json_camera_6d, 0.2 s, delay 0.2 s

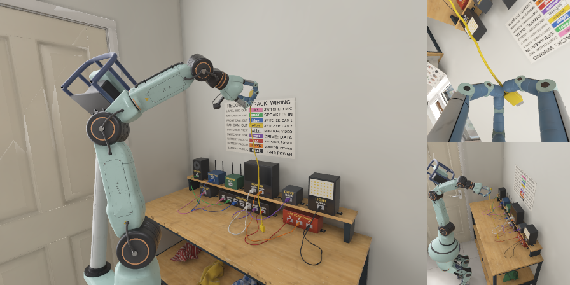R 151 -162 828, 78 32 54, 7 -90 43, 5, tips 0 1 132, 15 8 132, -11 6 132. Base. Camera 628, -5 -99 -15
{"arm": {"position": [0.151, -0.162, 0.828], "rotation": [-0.619, 0.297, 0.727, 0.073, -0.900, 0.429], "gripper": 0.005, "thumb": [0.000, 0.001, 0.132], "index": [0.015, 0.008, 0.132], "middle": [-0.011, 0.006, 0.132]}, "base": [0.000, 0.000, 0.000]}

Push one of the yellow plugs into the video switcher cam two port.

{"arm": {"position": [0.151, -0.162, 0.828], "rotation": [-0.619, 0.297, 0.727, 0.073, -0.900, 0.429], "gripper": 0.000, "thumb": [0.000, 0.004, 0.131], "index": [0.011, 0.006, 0.130], "middle": [-0.007, 0.005, 0.130]}, "base": [0.000, 0.000, 0.000]}
